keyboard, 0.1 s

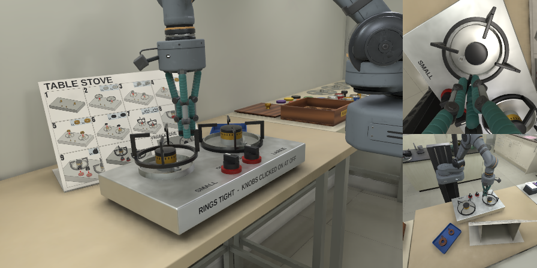R -42 200 740, 1 100 0, -87 1 49, 10. Camera 356, -1 27 96, 100 5 0

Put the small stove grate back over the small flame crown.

> f2 x10
